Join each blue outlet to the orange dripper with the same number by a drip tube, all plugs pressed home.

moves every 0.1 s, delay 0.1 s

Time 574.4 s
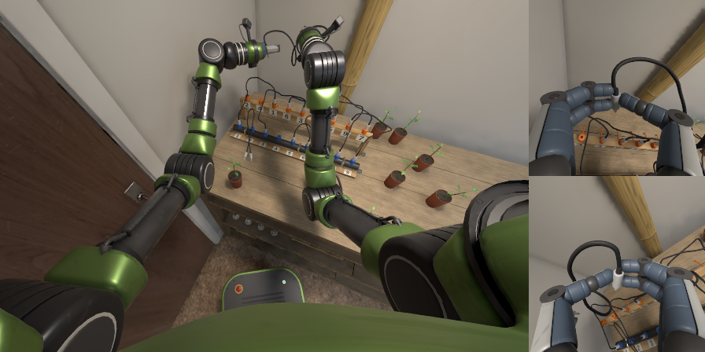C560 R542583416535545582567548444005t500489628i512510630m488511630e543635309 L503598438546531583588472462005t500510628i512489631m488488631e452612316

R491524539499491474500 L484559503509491508500
R486528536502494468500 L490545502512494515500
R482526528504496467500 L496531501512497518500
R482523520505497469500 L499524500511499517500
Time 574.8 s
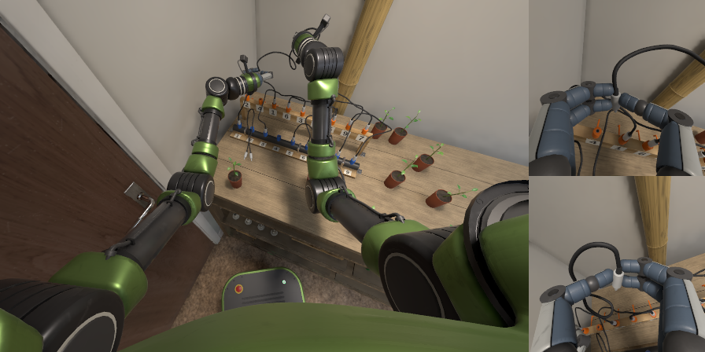C560 R540590430536539585584526452005t500489628i512510630m488511630e544632312 L497620440534525590593480471005t500510628i512489631m488488631e451621309

R483518513504497474500 L501519499509501514500
R485515508504498479500 L501520499507502512500
R488510505503498485500 L501524499505501509500
R491506503502499490500 L501528498503501506500
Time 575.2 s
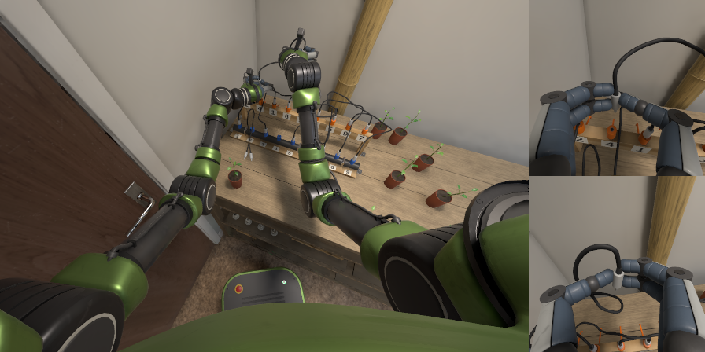C560 R535597437544521587590499456004t500489628i512510630m488511630e541634310 L497629441530520593595501469005t500510628i512489631m488488631e452623308

R495502501501499495500 L501528498
Rt500506497i500494497 L500524498501500501500
L500515498
R500499498
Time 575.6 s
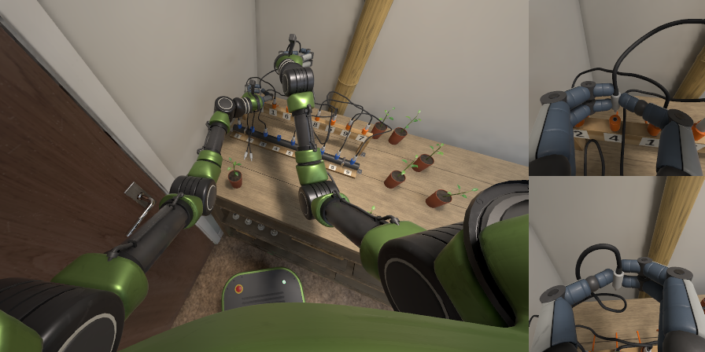C560 R533599438544516588590491457005t500489628i512510630m488511630e540634309 L497638441530519594595507469005t500510628i512489631m488488631e453623308

hold
hold
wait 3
R498499499 L499498498
hold
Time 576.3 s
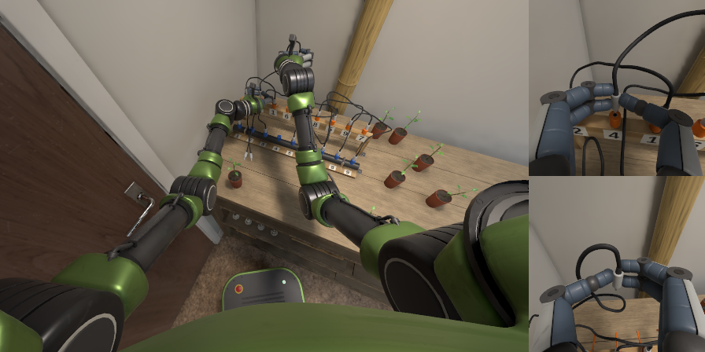C560 R533599438544516588590492457005t500489628i512510630m488511630e540635309 L497640441529519594595507469005t500510628i512489631m488488631e453623308

L498498498
R499498498
hold
hold
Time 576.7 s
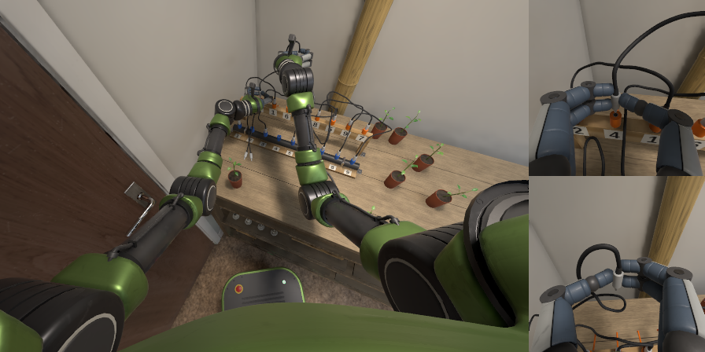C560 R532599438544516588590492457005t500489628i512510630m488511630e540634309 L497640440529519594595507469005t500510628i512489631m488488631e452623307

hold
L501500499501500500500
L501502499
L501504499
L500506498
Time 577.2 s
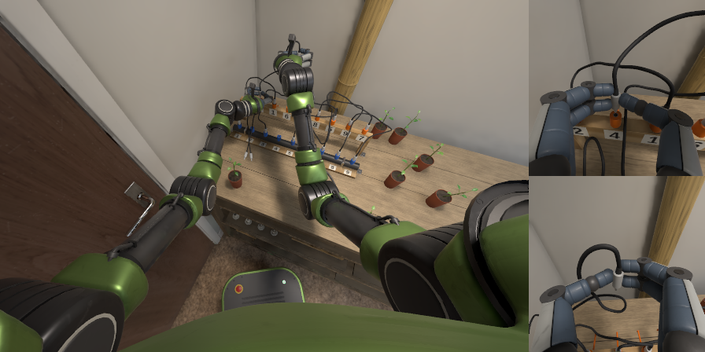C560 R532599438544516588590492457005t500489628i512510630m488511630e539634309 L497641441529518594595507469005t500510628i512489631m488488631e452623308

L500506498
L500505498
L500503498
hold
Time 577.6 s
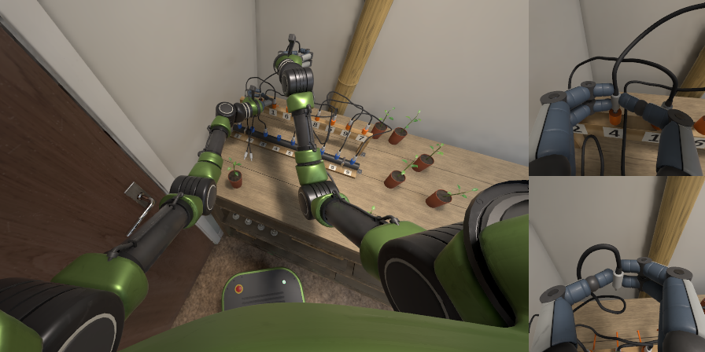C560 R532599438544516588590492457005t500489628i512510630m488511630e539634309 L497643441529518594595507469005t500510628i512489631m488488631e453623308

hold
L500503498t500491495i500508495m500509495
L501507499t500488493i500511494m500511494
L501514499499500500500t500488492m500512493
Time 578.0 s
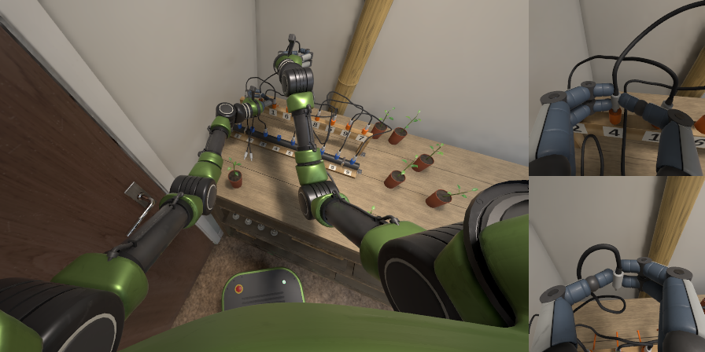C560 R532599438544516588590492457005t500489628i512510630m488511630e539634309 L497643441529518594595507469005t500510628i512489631m488488631e453623308

L502520498498500501500i500511494
L502522498
L502522499497500501500
L502522497
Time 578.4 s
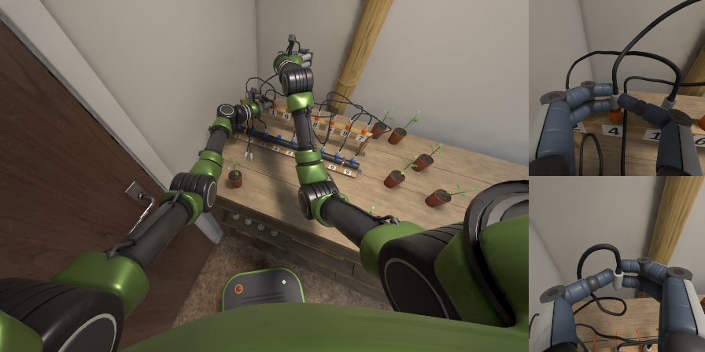C559 R532599438544516588590492457005t500489628i512510630m488511630e540635310 L498645442529518594595508469004t500509627i512489630m488488631e453621311

L501520496
L501520496
R500501502 L502520497
hold
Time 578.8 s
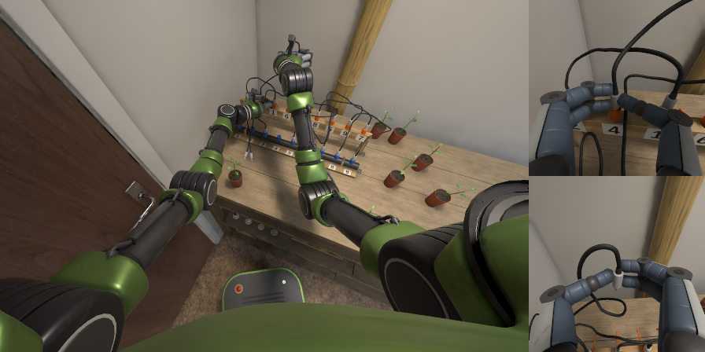C559 R532599439544516588590492457005t500489628i512510630m488511630e540634311 L498646443529518594595508469004t500509627i512488630m488487630e453620312

hold
hold
hold
L500512497499500499500
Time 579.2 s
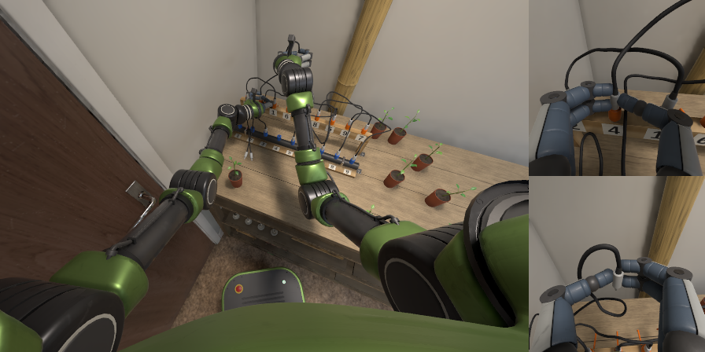C559 R532599439544516588590492457005t500489628i512510630m488511630e540634311 L498646443529519594595509469004t500509626i512488630m488487630e453620313

L499505497
L499500497500500498500
L499495497
L499494497501500499500
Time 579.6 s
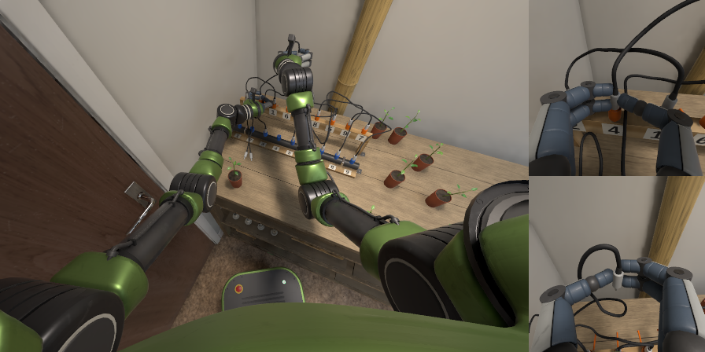C560 R532599438544516588590492457005t500489628i512510630m488511630e539634310 L497646441529519594595508469004t500509626i512489630m488487630e453621310

hold
hold
hold
hold
hold
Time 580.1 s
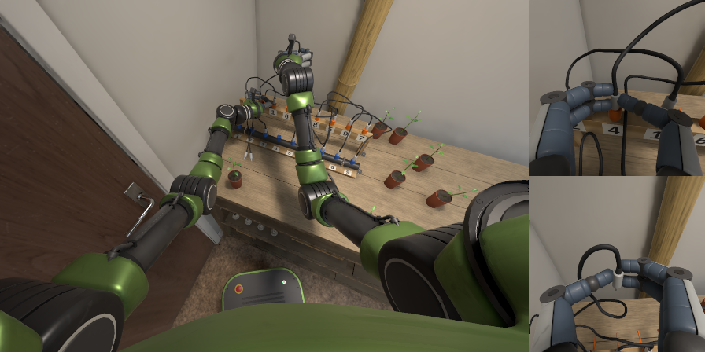C560 R532599437544516588590492457005t500489628i512510630m488511630e539634308 L497646440529518594595507469004t500509627i512489631m488488630e453623307

hold
Lt500495496i500506496m500507496
Lt500505501i500497499m500498499
Lt500512503i500491500m500492500
Lt500513502i500490500m500490500
Lt500510502
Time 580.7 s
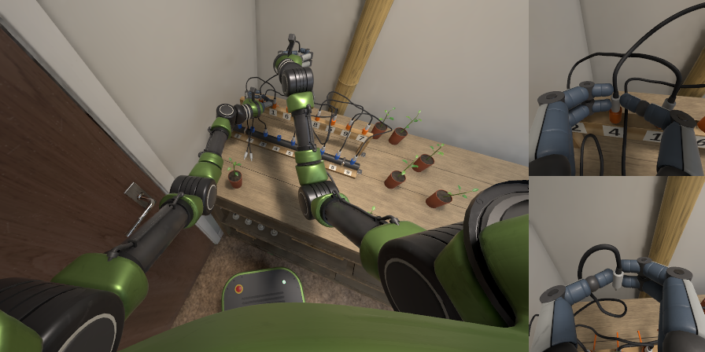C560 R532599437544516588590492457005t500489628i512510630m488511630e539634308 L497644441529517594595507469011t500514628i512486630m488485630e453623308

Lt500504500m500496500
Lm500499500
hold
hold
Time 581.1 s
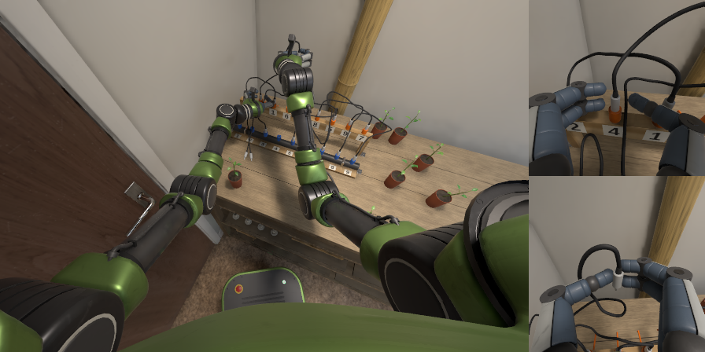C560 R532599438544516588590492457005t500489628i512510630m488511630e539634309 L497645441529518594595507469028t500523629i512478630m488478630e453622308

L499499496
L497497490
L494494481
L490489466
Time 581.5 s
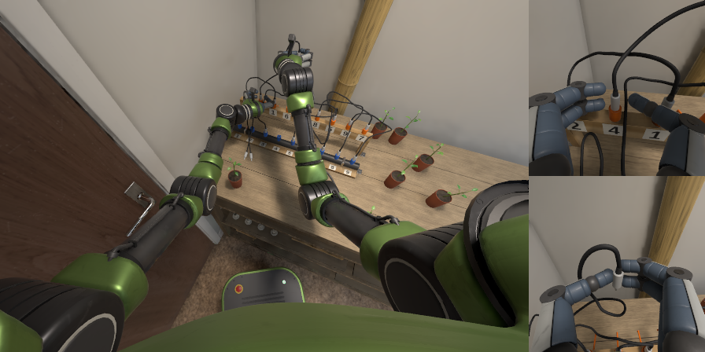C560 R532599438544516588590492457005t500489628i512510630m488511630e539634309 L497645440529518594595507469028t500523629i512478630m488478630e452624307

R499499497 L486484453
R498503493501500500500 L482478443
R495509487502500499500 L479472442501500499500
R491520475504501499500 L479465451501500498500
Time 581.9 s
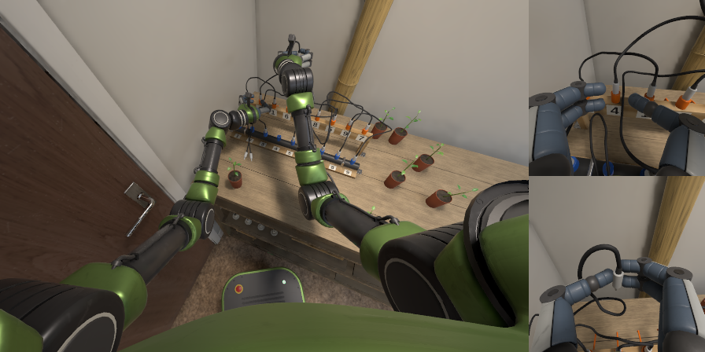C560 R532599437544516588590492457005t500489628i512510630m488511630e539635308 L493640426529518594595507469028t500523629i512478630m488478630e450637293

R488530464505501500500 L479459463500500498500
R485539457503501501500 L478451469
R484542456499501502500 L477447469500499500500
R483538460495501501500 L479448466501499501500
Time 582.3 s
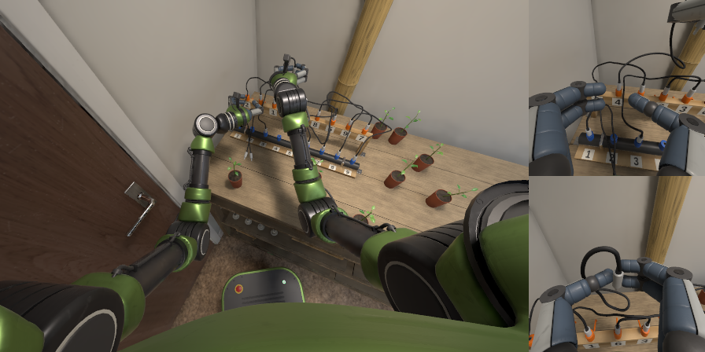C560 R528609427545512589589494456005t500489628i512510630m488511630e540643297 L485626411529518594595506469028t500523629i512478630m488478630e446644282

R482533463492501500500 L485454464
R481530467492501497500 L492462465
R482531469492500495500 L497468470500501501500
R486540474494499495500 L500477477
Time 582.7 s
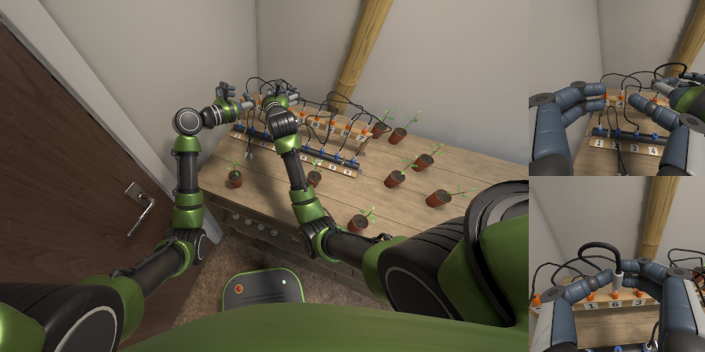C560 R522622414546518587589490455005t500489628i512510630m488511630e540648285 L479610399528517594595507470028t500523629i512478630m488478630e444646279

R490551480496499496500 L502484483
R495559488498499497500 L502492490
R498560495
R500555498
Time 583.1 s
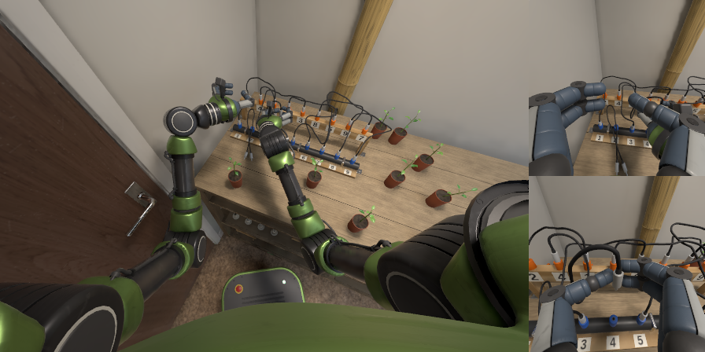C560 R517639406546521586589483457005t500489628i512510630m488511630e542651276 L479603393529518594595507469028t500523629i512478630m488478630e444646278

R499547499 L500499499
R500537499t500505498
R500528499
R500517499
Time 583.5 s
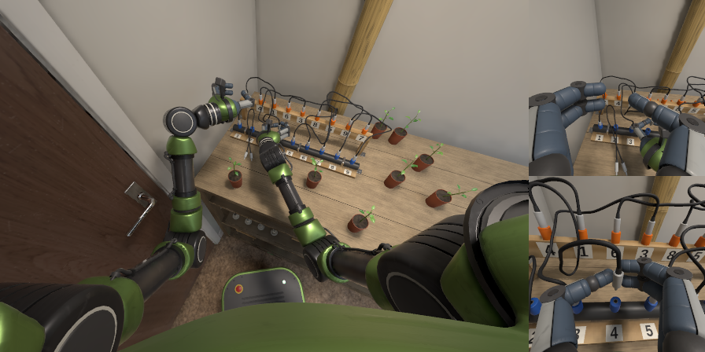C560 R517656406546521586589482457005t500489629i512510630m488511630e543652272 L479603392529518594595507469028t500523629i512478630m488478630e444646278

hold
hold
hold
hold
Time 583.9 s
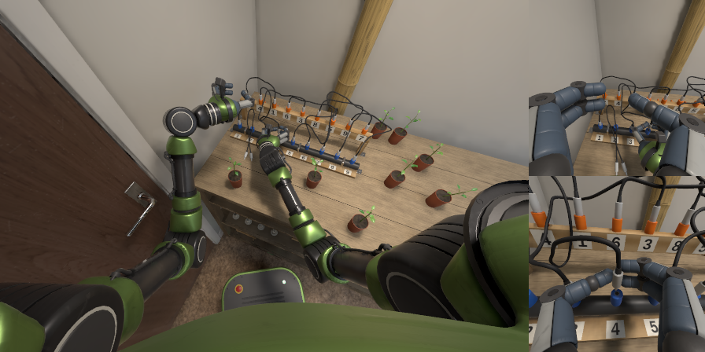C560 R517661406546521586589482457005t500488629i512510630m488511630e543652272 L479603392529518594595507469028t500523629i512478630m488478630e444646278

hold
R501500497500500501500
R502502496501501501500
R502503496
R501503498
R500504499
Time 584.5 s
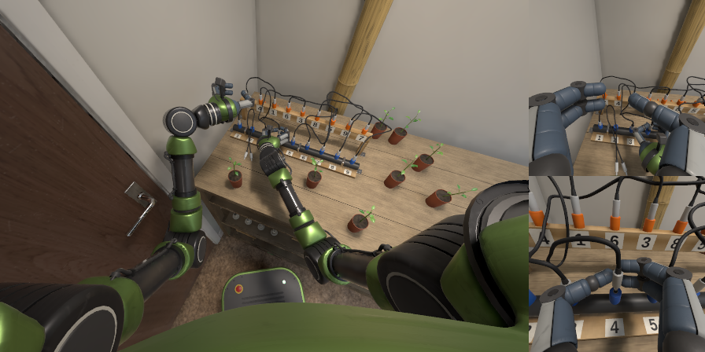C560 R518662405546520586588483456005t500488629i512510630m488511630e544653271 L479603393529518594595507469028t500523629i512478630m488478630e444646278

R500505499
R500506499
R500505499
R500503499
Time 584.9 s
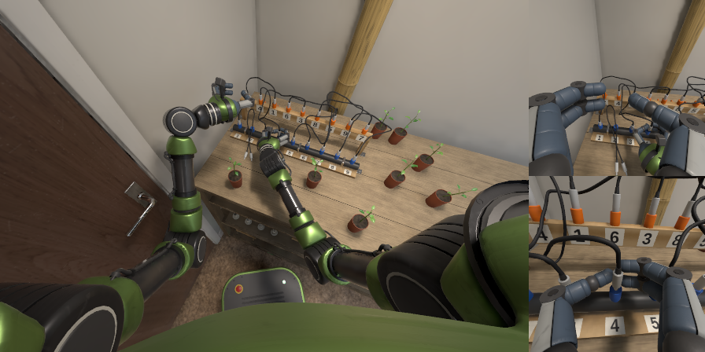C560 R518664405546520586588483456005t500488629i512510630m488511630e544653271 L479603393529518594595507469028t500523629i512478630m488478630e444646278

hold
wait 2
R500503499t500507495i500494496
R499506499499500500500t500508495i500493496
R499510499m500492496
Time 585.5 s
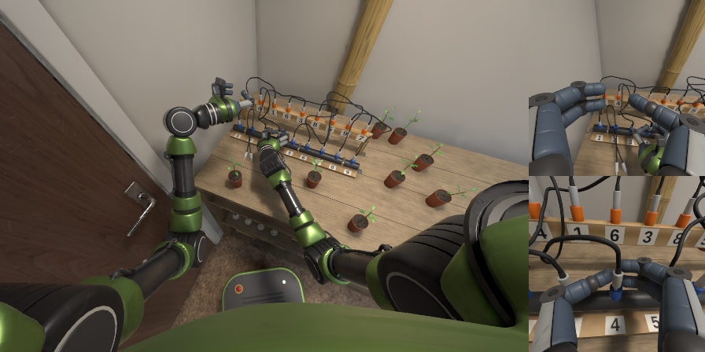C560 R518665406546520586588483456005t500489629i512510630m488511630e544653271 L479603393529518594595507469028t500523629i512478630m488478630e444646278

R499515499498500500500
R500517500
R500511502t500506497i500496499m500494498
R500510500499500500500t500504499m500494499
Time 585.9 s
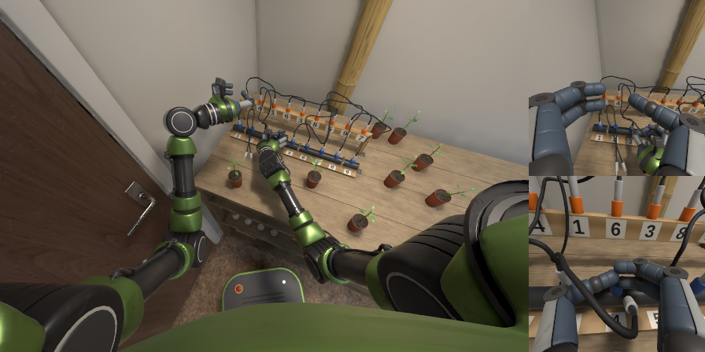C559 R517667406546521586588483457000t500495625i512505627m488507628e543653272 L479603393529518594595507469028t500523629i512478630m488478630e444646279

R500511498i500497500
R500511499t500503499
Ri500496499m500493499
R501511500t500503498m500492498
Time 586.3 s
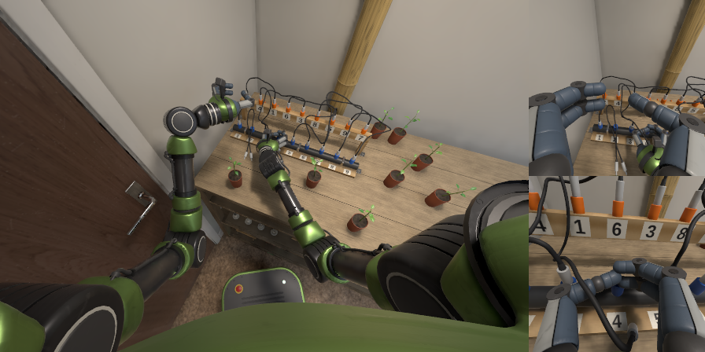C559 R517667407546521586588482457000t500497625i512504628m488508628e543653273 L479603393529518594595507469028t500523629i512478630m488478630e444646280

hold
Rt500503498i500496498
R500501501500500500500
hold
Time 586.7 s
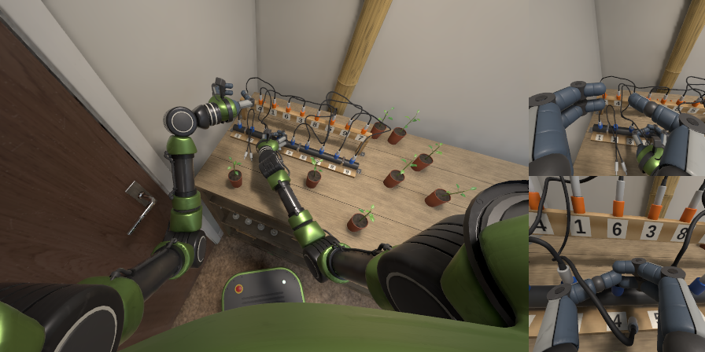C559 R517667407546521586588482457000t500497625i512504628m488508629e543652273 L479603393529518594595507469028t500523629i512478630m488478630e444646280

Rt500503498
Rt500504498i500496498m500494498
L500499498
hold
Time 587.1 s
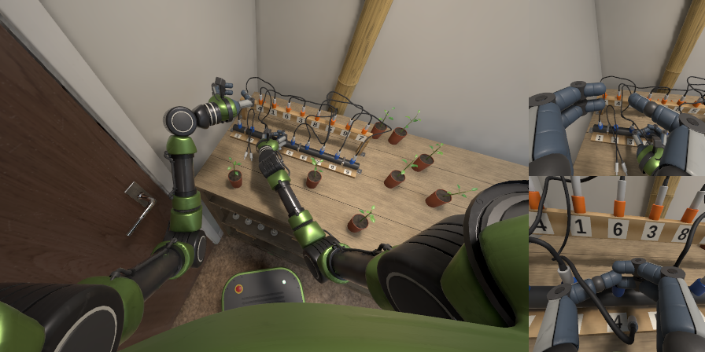C559 R517667406546521586588481457000t500497625i512504628m488505628e543652272 L479603393529518594595507469028t500523629i512478630m488478630e444646279

Rt500504498i500495498m500494498
hold
hold
Rm500493498
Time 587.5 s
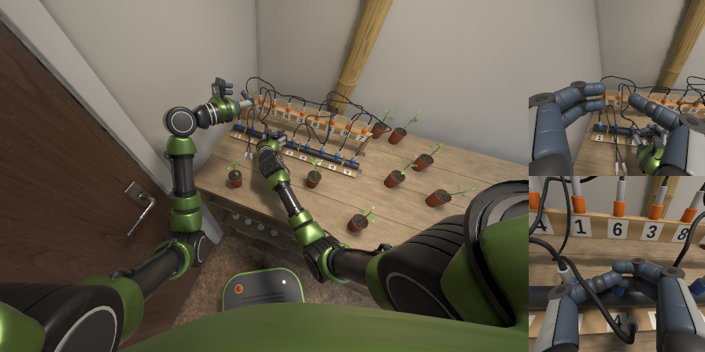C559 R517667406546521586588482457000t500497626i512503628m488505629e543652272 L479603393529518594595507469028t500523629i512478630m488478630e444646279

Rt500505498
R500501500
Rt500505497i500495498m500493497
hold
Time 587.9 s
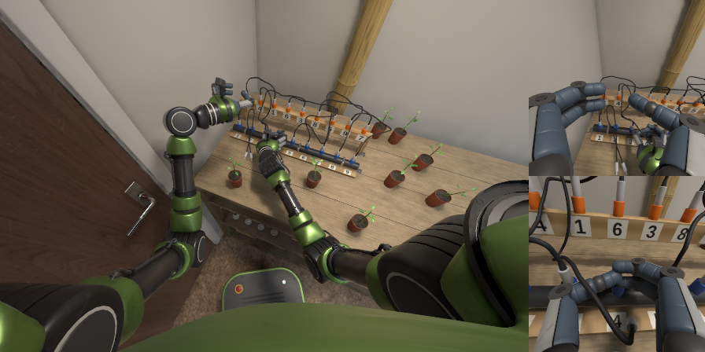C559 R517667406546521586588482457000t500498626i512503629m488505629e543653272 L479603393529518594595507469028t500523629i512478630m488478630e444646279

Rt500505497i500494497
hold
hold
R500498499
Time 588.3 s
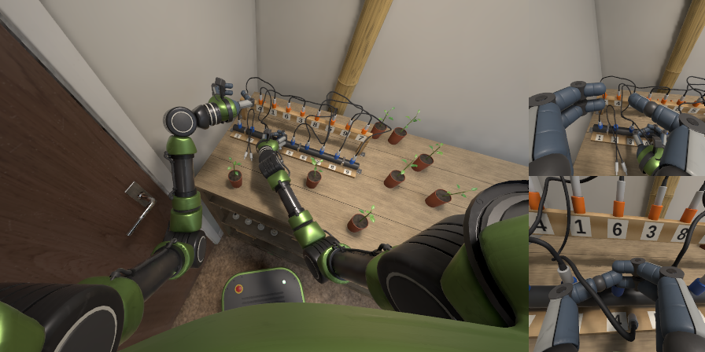C559 R517667406546521586588482457000t500498626i512503629m488504629e543653272 L479603393529518594595507469028t500523629i512478630m488478630e444646279

R499496497
R496494491
R494494484i500494497m500493497
R492497476
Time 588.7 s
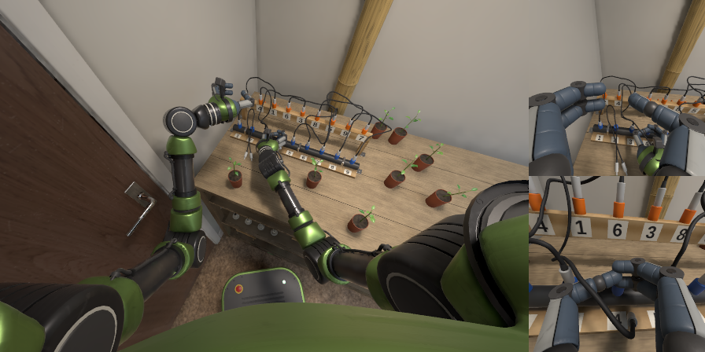C560 R516666405546522586589482457000t500498626i512503629m488503629e543653271 L479603393529518594595507469028t500523629i512478630m488478630e444646278

R491501470t500506497
R490505466i500494497m500494496
R490507465t500506496
R490508465i500493497m500493496
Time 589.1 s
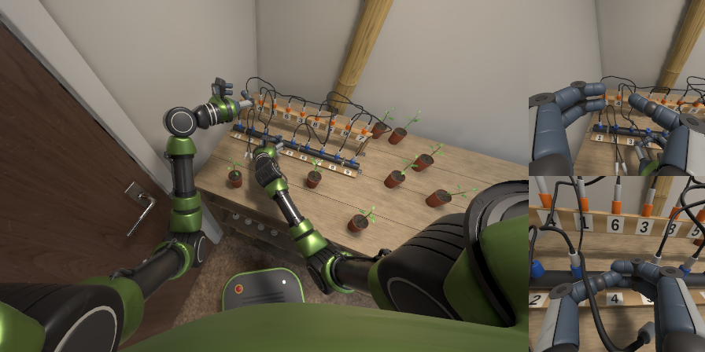C560 R513667396546521586589482457000t500498627i512503629m488503630e545654265 L479603393529518594595507469028t500523629i512478630m488478630e444646278

R490507465
R490506467
R491504471t500507496
R493503477
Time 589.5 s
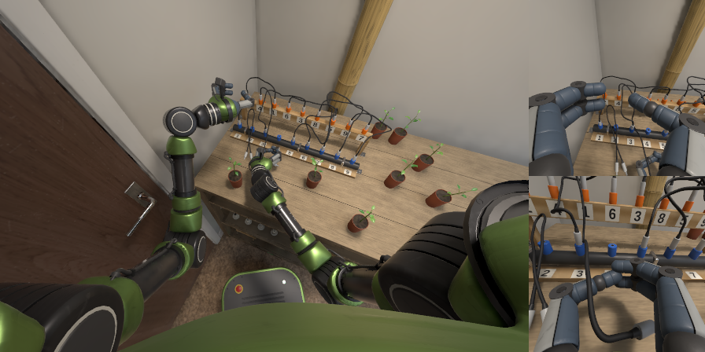C560 R509669383546521586589482457000t500498627i512502630m488502630e549655257 L479603393529518594595507469028t500523629i512478630m488478630e444646278

R495501484
R497500491
Ri500493496
hold
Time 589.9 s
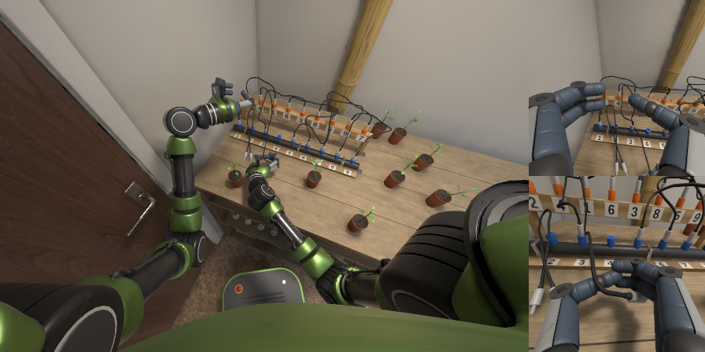C559 R507670377546521586588482457000t500498627i512502630m488502630e551655254 L479603393529518594595507469028t500523629i512478630m488478630e444646278

hold
hold
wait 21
R499504499t500505497i500495497m500495497
R498507500t500494500i500505499m500505499
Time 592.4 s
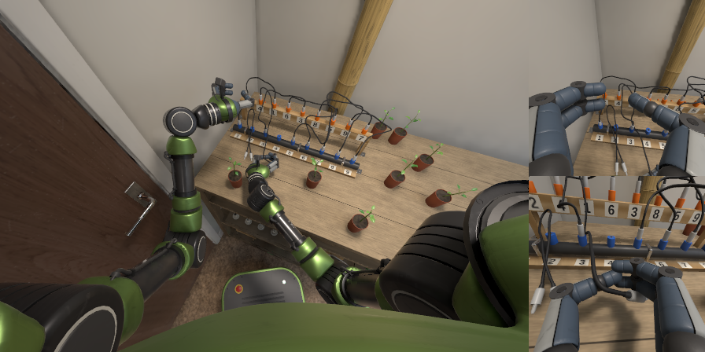C560 R507670377546521586588482457000t500498627i512502630m488502630e551655254 L479603393529518594595507469028t500523629i512478630m488478630e444646278

R497510500t500482502i500518501m500517501
R497509501t500479502i500521500m500521500
R496508500t500482502i500517501m500517501
R496505501
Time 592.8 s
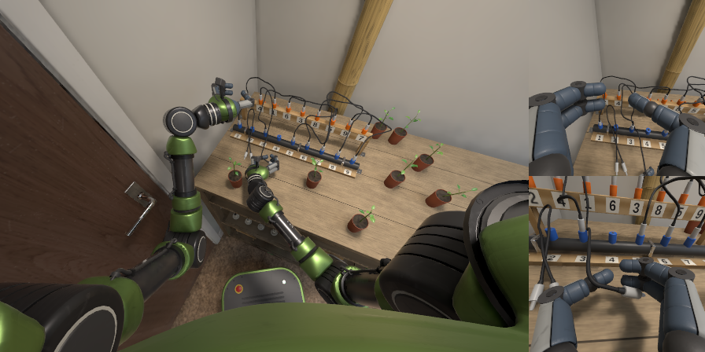C560 R506673378546521586588482457015t500483629i512516630m488515630e550655255 L479603393529518594595507469028t500523629i512478630m488478630e444646278

R496503500t500496500m500504500
R496501501i500502500
hold
R497499500
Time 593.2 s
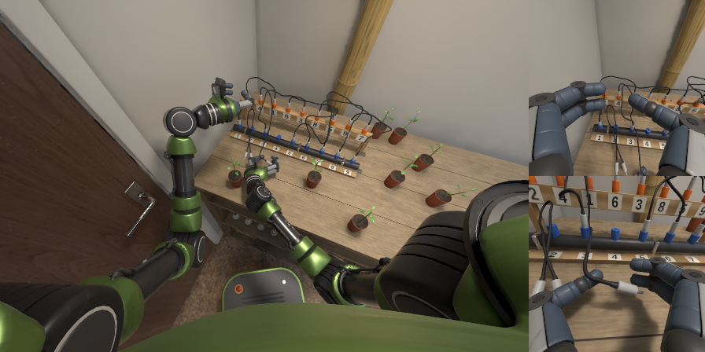C560 R505675378546521586588482457034t500474629i512524631m488525631e549655256 L479603393529518594595507469028t500523629i512478630m488478630e444646278

hold
R498498498
R499497496
R500494494
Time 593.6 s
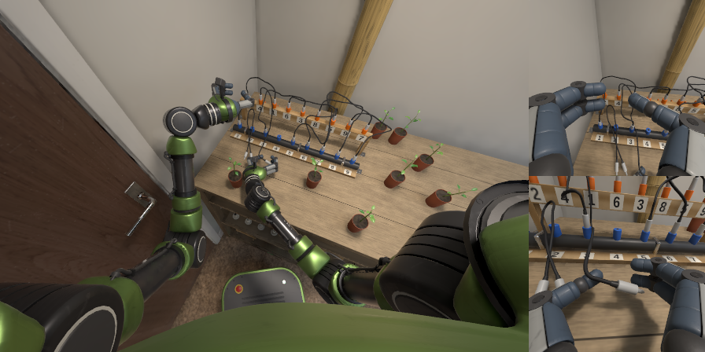C560 R504675378546521586588482457034t500474629i512525631m488525630e549655256 L479603393529518594595507469028t500523629i512478630m488478630e444646278

R501489493
R503482492
R505472493
R507465494
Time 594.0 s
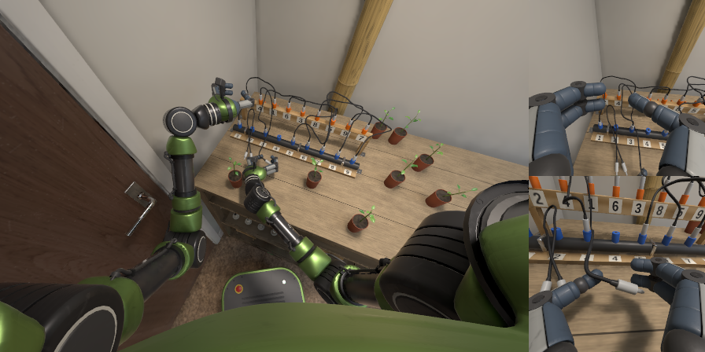C560 R504671376546521586588482457034t500474629i512525631m488525630e550655255 L479603393529518594595507469028t500523629i512478630m488478630e444646278

R508459497
R509457499
R509459501
R508465501
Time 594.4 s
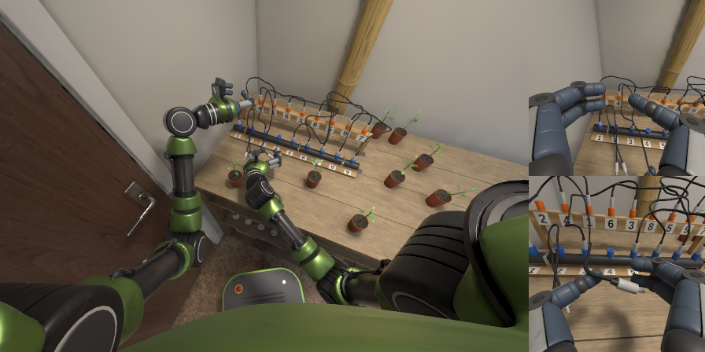C559 R506658375546521586589482457034t500474629i512525631m488525630e551655254 L479603393529518594595507469028t500523629i512478630m488478630e444646278

R505477501
R503489500
hold
hold
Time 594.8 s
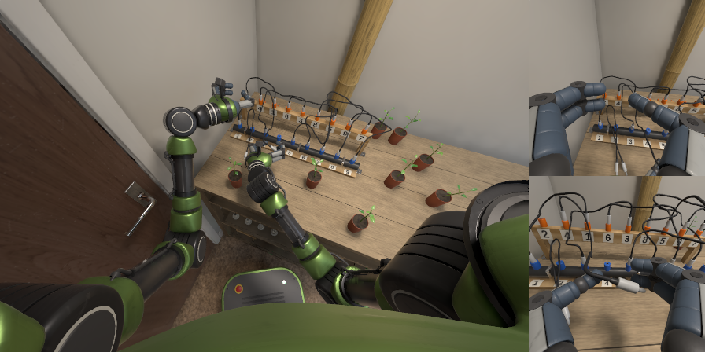C560 R509649376546521586589482457034t500474629i512525631m488525630e551655254 L479603393529518594595507469028t500523629i512478630m488478630e444646278

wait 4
R501500499
hold
hold
hold
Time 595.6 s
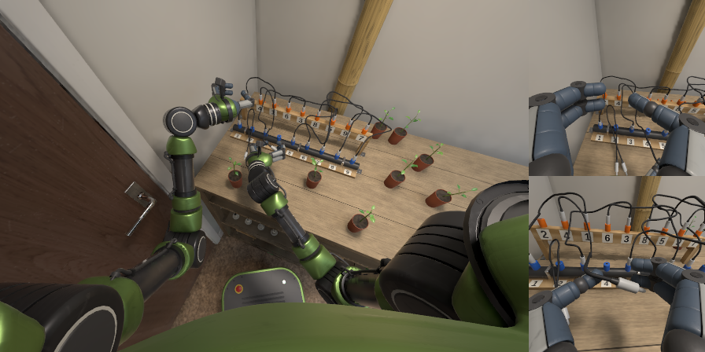C560 R509649376546521586588482457034t500474629i512525631m488525630e551655254 L479603393529518594595507469028t500523629i512478630m488478630e444646278

R500499499 L503503500495502499500t500497500i500503500m500503500
L505507502488503498500t500498500i500502500m500501500
L509513505479504498500t500498500i500502500m500502500
L512519506471505500500t500498499i500502499m500502499
L516523505466503504500t500500501i500500501m500500501
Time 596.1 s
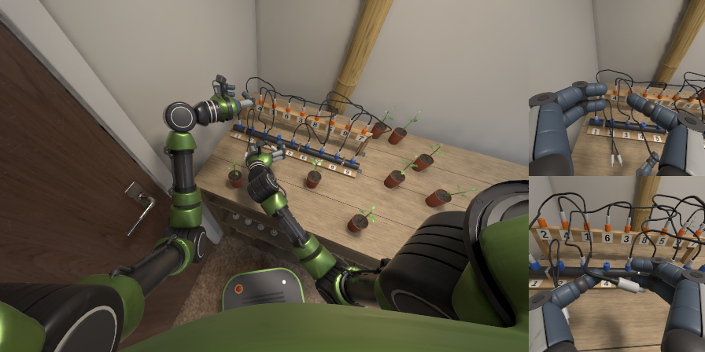C559 R509649376546521586588482457034t500474629i512525631m488525630e551655254 L481606394532529590594502466024t500521629i512480630m488480630e444644282

L517525503464500509500t500497499i500502499m500502499
L519525502464496514500t500501500i500500501m500500501
L520525502465493517500t500500501
L520525503465491516500t500501501
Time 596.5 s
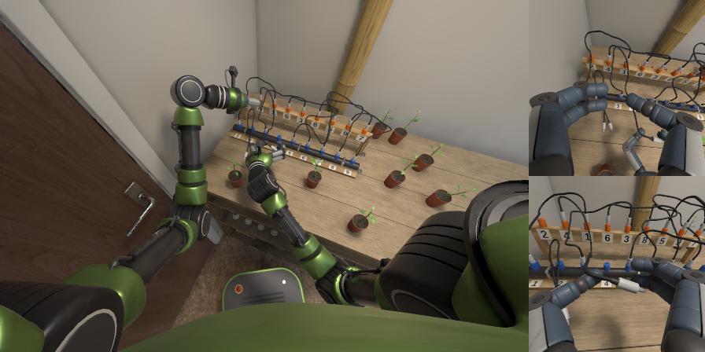C560 R509649376546521586588482457034t500474629i512525631m488525630e551655254 L486616395529566570594495466021t500519629i512481630m488481630e448635296

L519526504464491513500
L515526505463494505500
L510526505463497496500
L504523503465499487500
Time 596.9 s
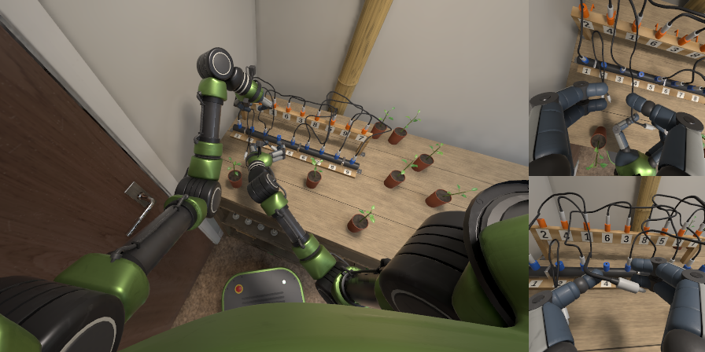C560 R509649376546521586588482457034t500474629i512525631m488525630e550655254 L492626396511593536597498477023t500520630i512481631m488480631e456622309

L500519501468499481500
L498516499473498479500
L500516498477497479500
L505521496484496483500
